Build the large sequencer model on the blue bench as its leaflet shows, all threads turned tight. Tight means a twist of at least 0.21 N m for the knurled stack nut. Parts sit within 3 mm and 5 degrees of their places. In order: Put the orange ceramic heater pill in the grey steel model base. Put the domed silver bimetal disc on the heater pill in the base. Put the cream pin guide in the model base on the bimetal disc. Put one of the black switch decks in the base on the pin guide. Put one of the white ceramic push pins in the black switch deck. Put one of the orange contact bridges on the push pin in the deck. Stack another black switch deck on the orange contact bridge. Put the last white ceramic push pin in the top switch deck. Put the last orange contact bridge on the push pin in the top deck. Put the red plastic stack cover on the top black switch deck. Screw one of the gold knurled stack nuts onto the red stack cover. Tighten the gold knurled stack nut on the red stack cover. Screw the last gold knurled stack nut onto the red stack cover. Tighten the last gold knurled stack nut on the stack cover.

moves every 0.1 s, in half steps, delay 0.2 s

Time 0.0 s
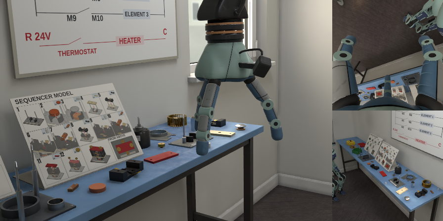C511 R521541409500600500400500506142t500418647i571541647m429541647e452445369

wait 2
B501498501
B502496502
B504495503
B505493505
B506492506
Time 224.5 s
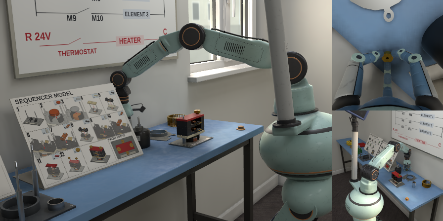C511 R448606662497600503479502402022t500482646i516509647m482510646e525503642

R500486500502500504500
R500482500506500505500
R501480499506500505500
R501474499506500508500
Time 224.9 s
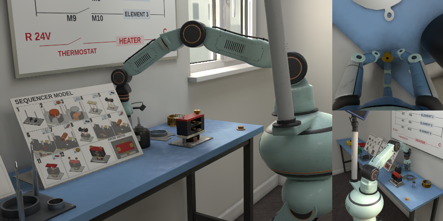C511 R448603662494600505479503402022t500481646i516509647m482510646e526500642

R506472500506498508500
R524466492503490506500
R546460483500480500500
R570454475498464496500
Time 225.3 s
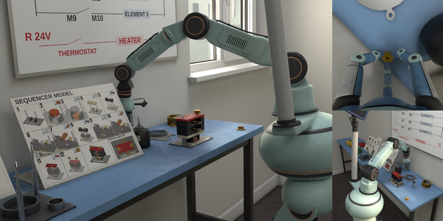C511 R450597662489599508482506402022t500481646i516509647m482510646e530490640

R584452472497452494500t500506498i491496496m509495496
R585454471497448494500t500507497i490495495m511495495
R581460472498446493500t500508496i489494494m512494494
R580462474500444492500
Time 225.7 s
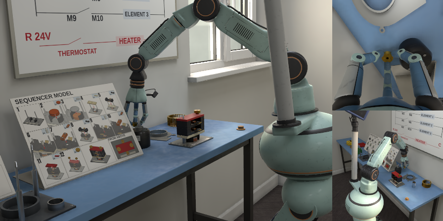C511 R466587656489599503514505401022t500482646i516509647m482510646e542473639

R577464474500444492500t500507497
R577464474500444492500i489495495
R578464472500444492500
R581466472500446492500
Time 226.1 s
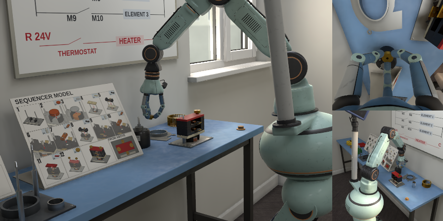C511 R484579650493600500553504415021t500482646i515509646m482510646e554461636

R587466469501446493500
R588472468501450493500
R587480469501456493500
R566498477501470496500
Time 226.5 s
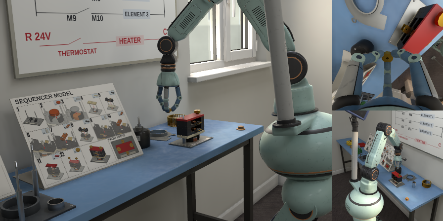C511 R502572644498600499582502442021t500482646i515509646m482510646e568451632

R541514486500484497500
R517514494t500506498i491496496m510495496
Rt500505499i492497497m508496497
Rt500505498
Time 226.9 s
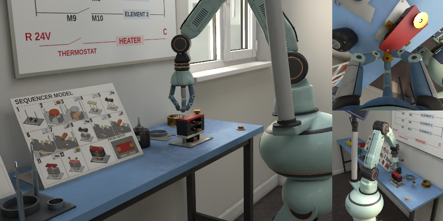C511 R512573640500600500589500455021t500482646i515509646m482510646e573448630

hold
hold
R500504500
R500510500
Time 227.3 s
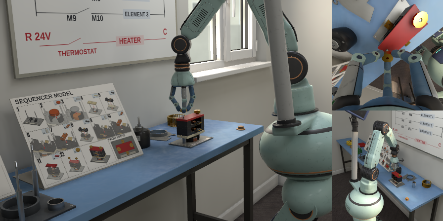C511 R512573640500600500589500455022t500482646i515510647m482510647e573449630

R500512500
R500510500
R500510500
R500510500
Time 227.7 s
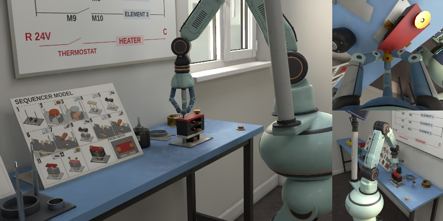C511 R512575640500600500589500455022t500482646i515510647m482510647e571449631

R500510500
R500510500
R500510500
R500510500
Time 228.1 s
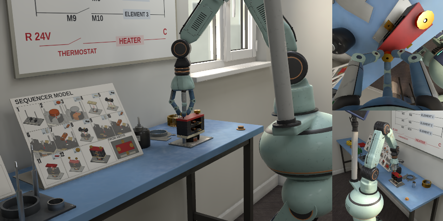C511 R512578640500600500589500455022t500482646i515510647m482510647e570450631

R500498500t500506498i491496496m510495496
hold
hold
hold
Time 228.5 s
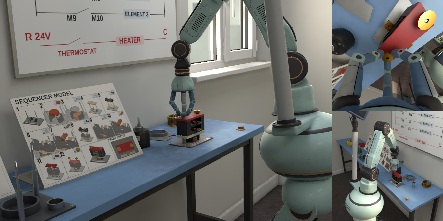C511 R512578640500600500589500455022t500482646i515509647m482510647e570450631

Rm510495495
hold
R501500499500504500500t500507497i490495495m511494495
R501500499501518499500t500508496i489494494m512494494
R501500499501542499500
R500500500500576500500
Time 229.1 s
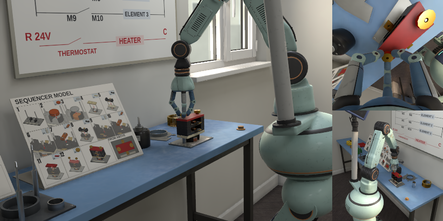C511 R512578640500600500587500450021t500482646i516509647m483510646e570450631

R500498500500602500500i488496494
R500498500500616500500t500509496i486495493m512492493
R500500500500616500500t500510495i484494492m514491492
R500500500500614500500t500511495i483493491m515490491
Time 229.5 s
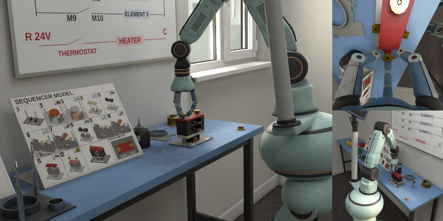C511 R512578640500600500533500406021t500482646i516509647m483510646e570450631

R500498500500616500500m516490491
R499498501500614500500
R499500501500616500500i482493491
R499498501500616500500
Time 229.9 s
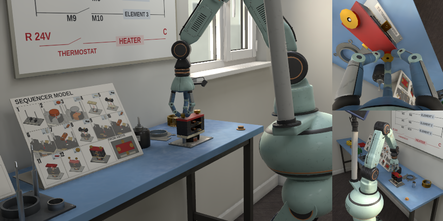C511 R513578640500600500450500413021t500483646i516509647m483511646e570450631

R499498501500616500500
R499500501500614500500m515489491
R500500503500614500500
R499498504500616500500
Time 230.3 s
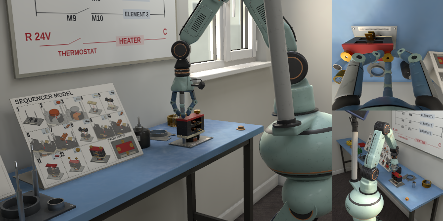C511 R512578640500600500402500482021t500483646i516509647m484510646e569450631

R500498503500616500500
R502500504500618500500
R502500504500618500500
R502500504500614500500i481494490m514489492
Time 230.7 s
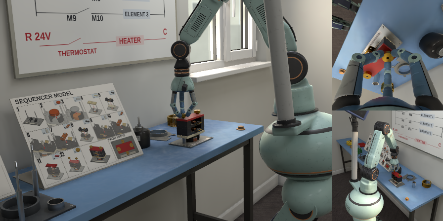C511 R512578640500600499423501564021t500482646i516508647m484510646e569450631

R502500504501616501500
R503500503501614501500
R503498503500614500500
R503500503500614500500
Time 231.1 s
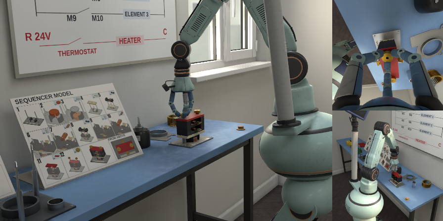C511 R512578640499600500500500600021t500482646i516508646m483509646e570450631

R504500501500614500500t500513494i482495491
R504498501500616500500
R503500500500616500500
R503500500500614500500
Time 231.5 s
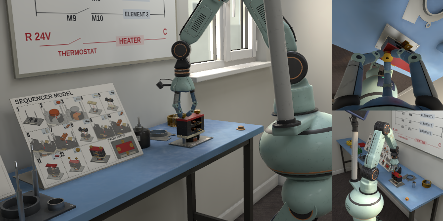C511 R512578640499600500576500565021t500481646i515508646m483509646e570450631

R503500500500600500500
R503500500500558500500
R501500499500518500500
hold
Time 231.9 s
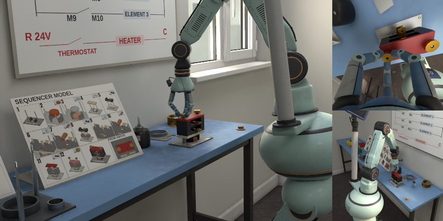C511 R512578640499600500600501503021t500482646i515509646m483509646e570450631

hold
R501500499501494499500t500508497i489496495m510494495
R501500499501486499500t500502499i497499499m503499499
R501500499500474500500t500499500i501501500m499501500
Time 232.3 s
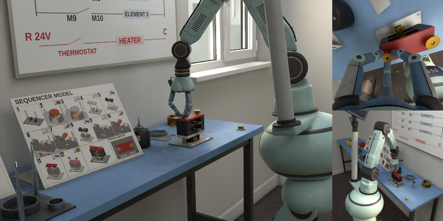C511 R512578640500600501600500503021t500482646i515509646m482509646e570450631

R501500499500458500500t500497500i503502500m497502500
R501500499500426500500t500496500i503502500m497502500
R500500500500398500500
R500500500500386500500m499500500
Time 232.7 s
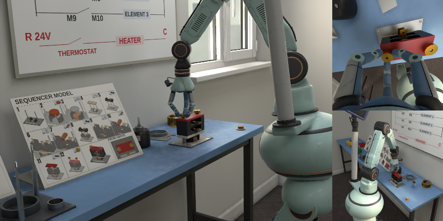C511 R512578640499600500593500536028t500478646i518511647m480510646e570450631

R500500500500382500500i503501500m500501500
R500500500501384499500t500499500
R500500500501382499500i502501500
R500500500500382500500
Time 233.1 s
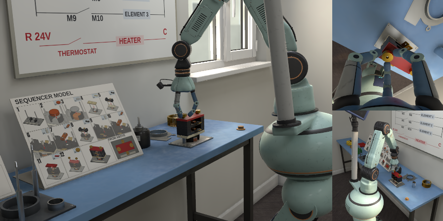C511 R512578640500600500533500595031t500476646i521512647m479511646e570450631

R500500500500382500500
R500500500500384500500m499501500
R500500500499380499500
R500500500500384500500
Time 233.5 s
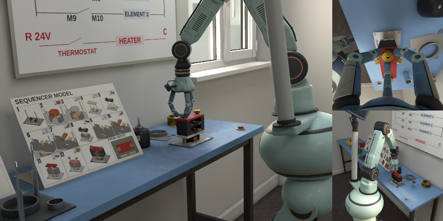C511 R512578640499600500447500585033t500476646i521512647m479512646e570450631

R500500500500382500500
R500500500500382500500
R500500500500382500500
R500500500501382499500
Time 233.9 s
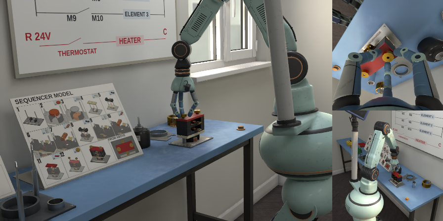C511 R512578640500600499401500514033t500476646i521512647m478513646e570450631

R500500500501382499500
R500500500500384500500
R500500500500384500500
R500500500500382500500
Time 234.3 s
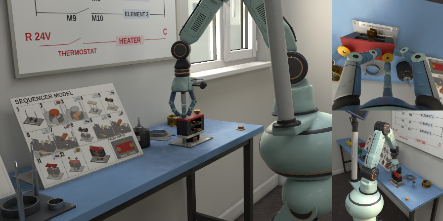C511 R512578640500600500427500432033t500476646i521512647m478513646e569450631

R500500500500382500500
R500500500500384500500
R500500500500384500500
R500500500500382500500
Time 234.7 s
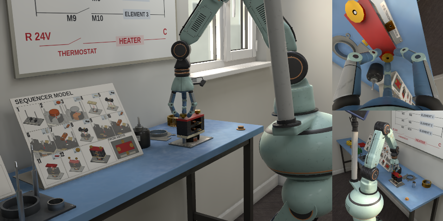C511 R512578640500600500507500400033t500476646i521512647m478513646e569450631

R500500500501384501500
R499500499501384501500
R501500499500388500500
R500500500500432500500
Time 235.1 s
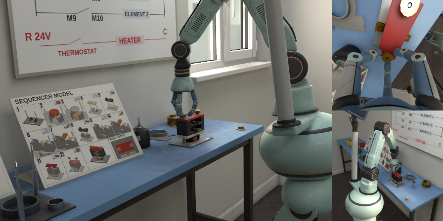C511 R512578640500600500587500451033t500476646i521512647m478513646e569450631

R500500500500476500500
hold
hold
R500500500500502500500t500504500i495497500m504498500
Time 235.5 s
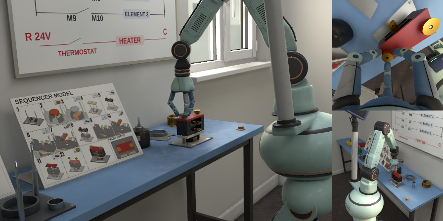C511 R512578640500600500595500470033t500476646i521512647m478513646e569450631

hold
R500500500500504500500t500504500
R500500500500508500500t500504500i495497499m504498500
R500500500500514500500t500499500i495497500m504498500
R500500500500528500500t500501500i499499500m500499500
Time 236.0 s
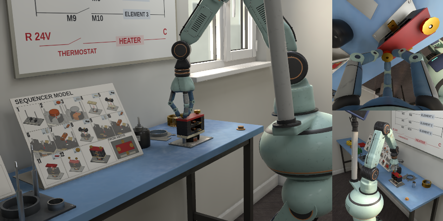C511 R512578640500600500595500467025t500479647i517510647m482511646e569450631

R500500500500564500500t500506497i493496496m505496497
R500500500500600500500t500512495i487494492m511493493
R500500500500614500500t500515493i483492490m516490491
R500500500500620500500m515491492
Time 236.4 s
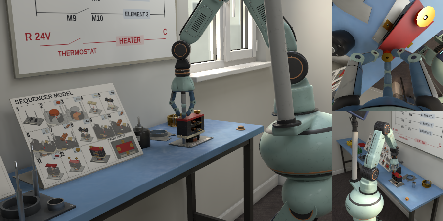C511 R512578640500600500577500436023t500480646i516508647m483510646e569450631

R500498500500618500500t500513494
R500498500500618500500t500512495i484491491
R500498500500618500500
R500498500500618500500
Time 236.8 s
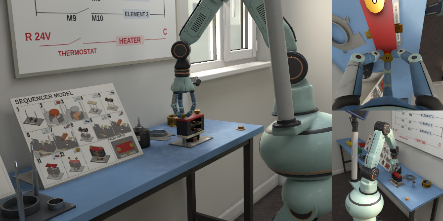C511 R512578640500600500499500400021t500481646i515509646m483510646e569450631

R500500500500620500500
R501500501499622501500
R501498501499618501500
R500498500500616500500
